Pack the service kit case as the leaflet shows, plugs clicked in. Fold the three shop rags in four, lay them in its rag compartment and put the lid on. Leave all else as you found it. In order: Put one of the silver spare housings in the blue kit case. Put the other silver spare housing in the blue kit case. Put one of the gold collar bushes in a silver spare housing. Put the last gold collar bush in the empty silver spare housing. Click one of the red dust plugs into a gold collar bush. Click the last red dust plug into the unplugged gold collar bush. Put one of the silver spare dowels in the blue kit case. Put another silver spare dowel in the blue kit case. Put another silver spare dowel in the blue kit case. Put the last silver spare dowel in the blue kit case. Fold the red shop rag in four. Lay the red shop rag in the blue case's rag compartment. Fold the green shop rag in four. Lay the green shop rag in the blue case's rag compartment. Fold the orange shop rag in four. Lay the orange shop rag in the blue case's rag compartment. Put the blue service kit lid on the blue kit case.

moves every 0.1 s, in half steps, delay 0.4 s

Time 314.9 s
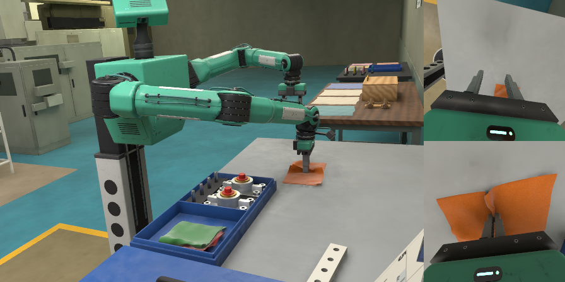C516 R581628585500600500462500408004e513550525 L583587651500600500591500458050e538526733

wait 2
R496488498
R496476498
R498468498
R498468498
R498468500
R498468500e500480502
R496466498e502478502
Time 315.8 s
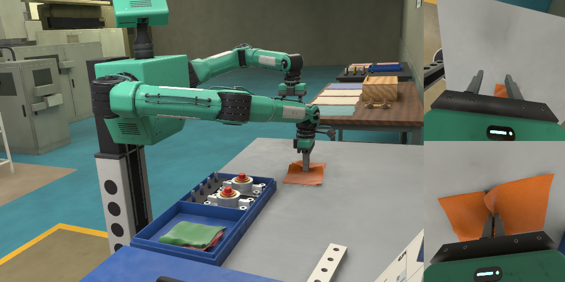C516 R581626585500600500462500408004e513549525 L584587651500600500591500458050e538526733

R496466498
R496462498
R496456498
R496456498
R494456498
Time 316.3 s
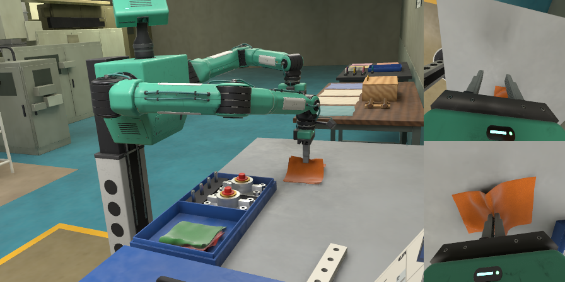C516 R581618585500600500462500408004e513544524 L583587651500600500591500458050e538526733

R494456498
R494456498e498474500
R494458496
R492458494
R486460490
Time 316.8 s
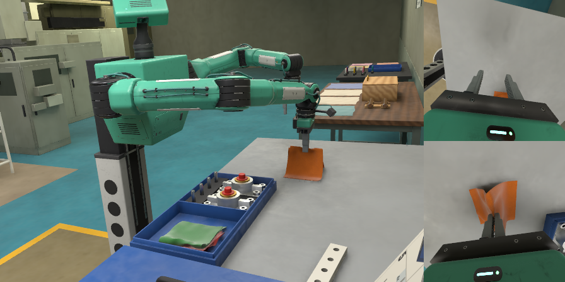C516 R581607585500600500461500408004e513538522 L583587651500600500591500458050e538526733

R477460485
R469462475502502500500
R461466467
R457468464500502500500e478478453
R455468464e478476457
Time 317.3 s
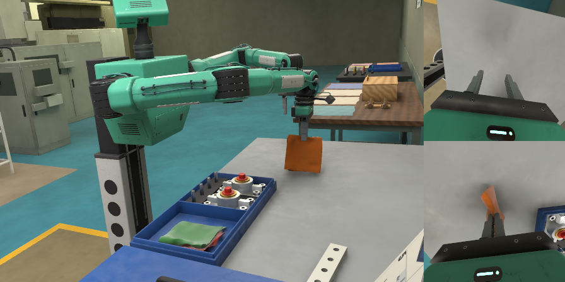C516 R579596584500600500461499408004e511532520 L583587651500600500591500458050e538526733

R455468466e474478455 L498498500
R455468466500502502500
R455470464
R453470462500502500500
R453470462500502500500
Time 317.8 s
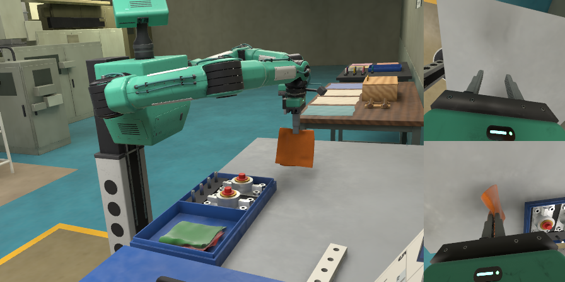C516 R569587575500600500460500408004e506525507 L583586651500600500591500458050e538526733

R457470465
R473480479
hold
hold
hold
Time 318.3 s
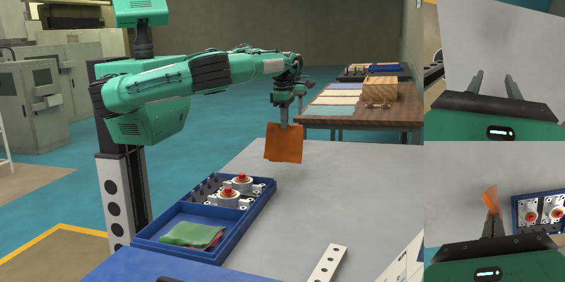C516 R557579565500600500459500409004e497520493 L584587651500600500591500458050e538526733

hold
hold
hold
hold
hold
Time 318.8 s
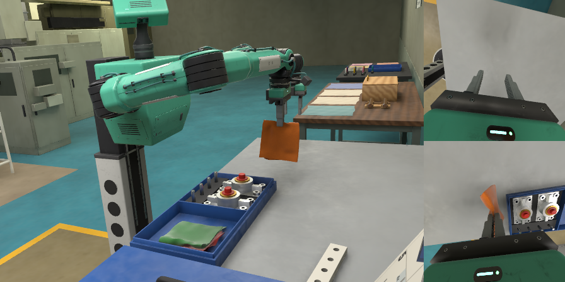C516 R554576563500600500458500409004e495519491 L584587651500600500591500458050e538526733

hold
hold
hold
hold
hold
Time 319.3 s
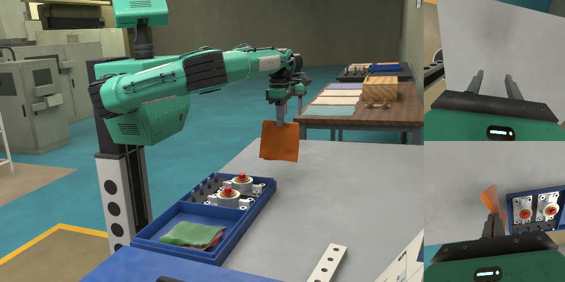C516 R554576563500600500458500409004e495519491 L584587651500600500591500458050e538526733

hold
hold
hold
hold
hold
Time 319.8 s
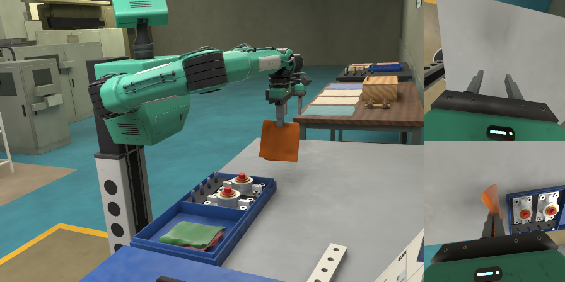C516 R554576563500600500458500409004e495519491 L584587651500600500591500458050e538526733

hold
hold
hold
hold
hold
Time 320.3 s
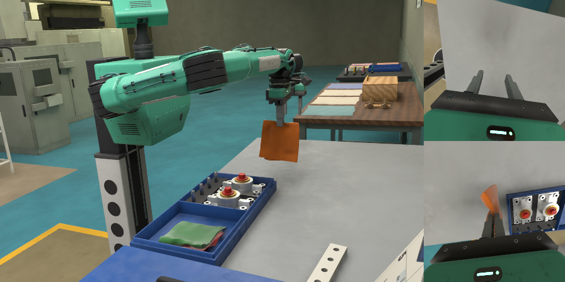C516 R554576563500600500458500409004e495519491 L584587651500600500591500458050e538526733

hold
hold
hold
hold
hold
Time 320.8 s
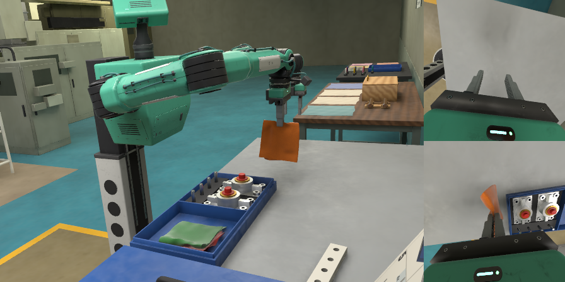C516 R554576563500600500458500409004e495519491 L584587651500600500591500458050e538526733

hold
hold
hold
hold
hold
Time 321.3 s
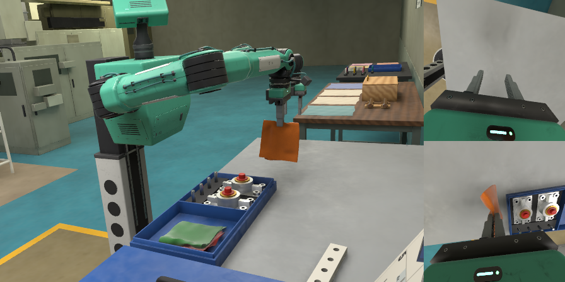C516 R554576563500600500458500409004e495519491 L584587651500600500591500458050e538526733

hold
R479494463e477492473
R468490437
R489496484
R515504541
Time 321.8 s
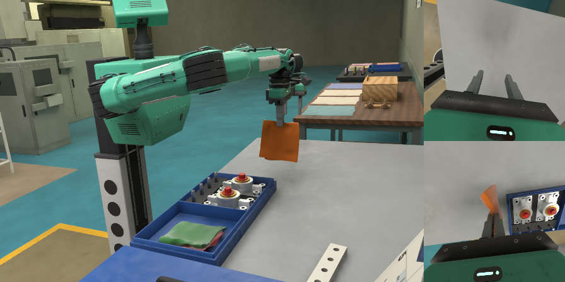C516 R554576563500600500458500409004e495519491 L584587651500600500591500458050e538526733

R501500518
R471494465
R471496471
R490504512
R503504526
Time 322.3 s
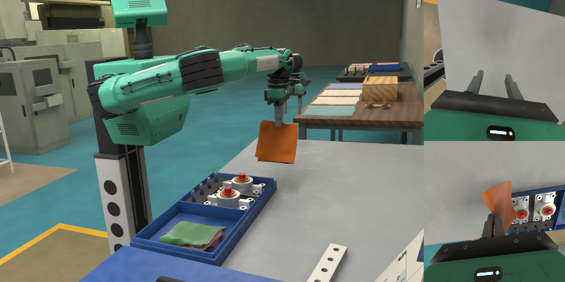C516 R553576561499600500459500409004e493519489 L583586651500600500591500458050e538526733

hold
hold
R494498496
R494498496
hold
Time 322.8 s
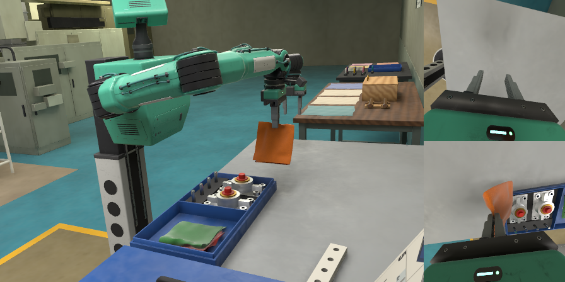C516 R550576559500600500459500409004e492519486 L584587651500600500591500458050e538526733

hold
hold
hold
hold
hold
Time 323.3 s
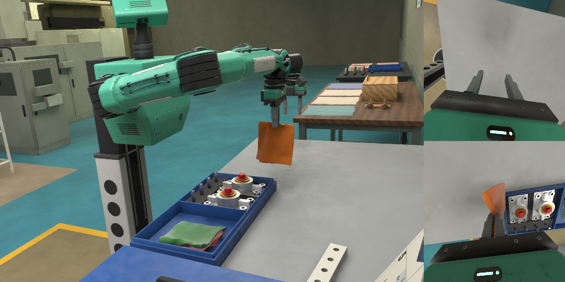C516 R550576559500600500458500409004e492519486 L583586651500600500591500458050e538526733

hold
hold
hold
hold
hold
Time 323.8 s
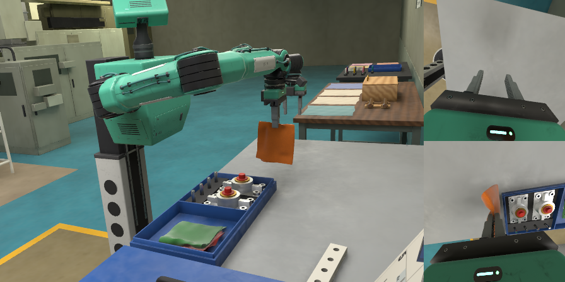C516 R550576560500600500458500409004e492519486 L584587651500600500591500458050e538526733

hold
hold
hold
hold
hold
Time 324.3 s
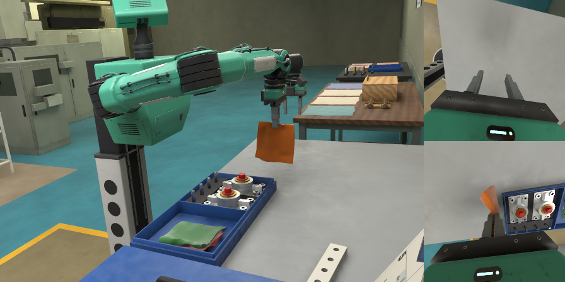C516 R550576560500600500458500409004e492519486 L584587651500600500591500458050e538526733

hold
hold
hold
hold
R465496481502502498500e475494473
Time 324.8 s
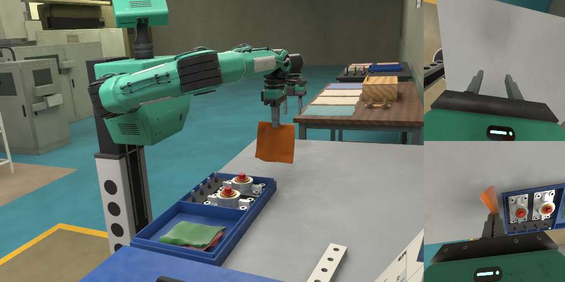C516 R550576560500600500458500409004e492519486 L584587651500600500591500458050e538526733

R431492464504502498500
R416490457504502498500
R419492459504502498500
R426494459506502498500
R432496456506502500500
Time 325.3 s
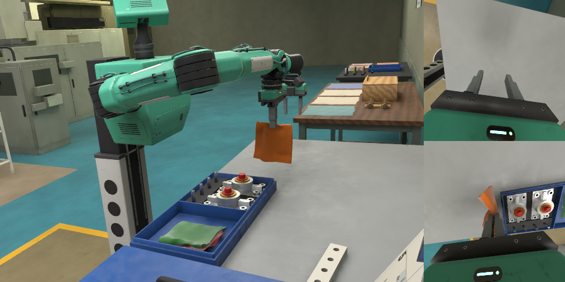C516 R545576557501600501458501409004e490518484 L584587652500600500591500458050e538526733

R438498450506500500500e428508450
R442502446506500498500e422512451
R444502444506500498500e418514453
R448502444506500498500
R450502444506500498500
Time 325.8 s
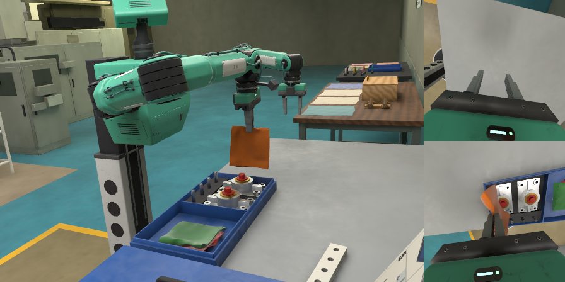C516 R525575545503600506457507410004e471520467 L584587651500600500591500458050e538526733

R450504444506500498500
R448504444506500498500
R448504444508500498500
R450506444508500496500
R454508446506500496500
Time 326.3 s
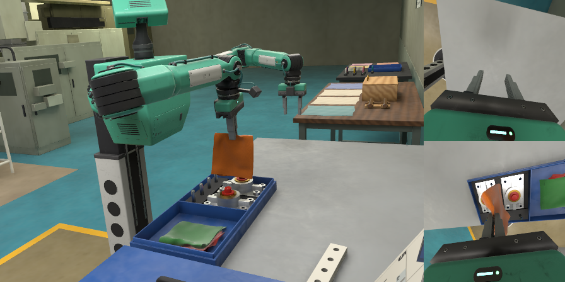C516 R511576530506599512457514411004e448524455 L583587651500600500591500458050e538526733

R462514455506500498500
R473522467506500498500
R481526473506502498500
R485528475506502498500
R487530476506500498500
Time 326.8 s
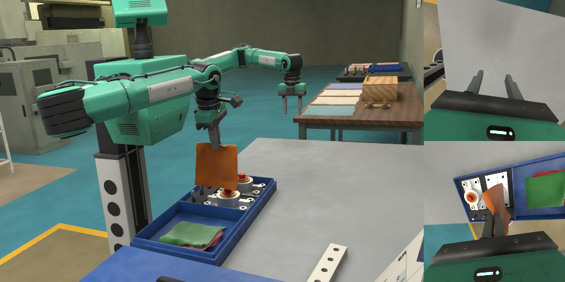C516 R498578515509598519458521412004e421531449 L583586651500600500591500458050e538526733

R487532476506500498500
R487532476504500496500
R487532476504500496500
R485532477506500498500
R485532477506500498500
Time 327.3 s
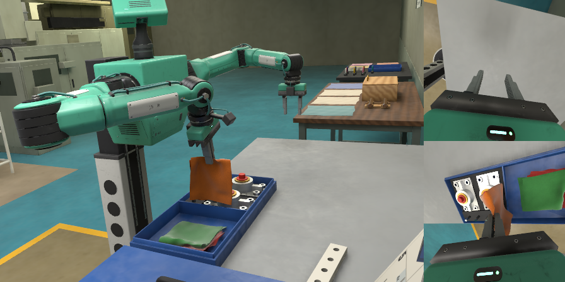C516 R494586507511596525458527413004e407536449 L583586651500600500591500458050e538526733

R487530476506500496500
R487528476
R485524477504500498500
R485522475
R485522473
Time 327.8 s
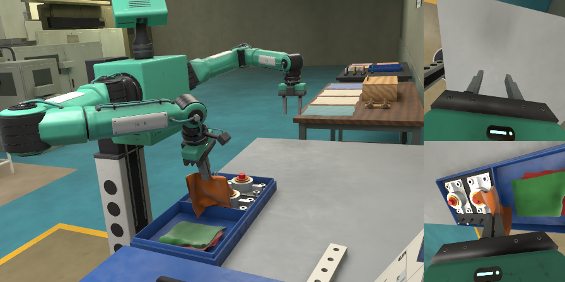C516 R491595500513594530459533415004e398539450 L583586651500600500591500458050e538526733

R485524473
R485522473502502500500
R485522473502502498500
R485522473502500498500
R485520473
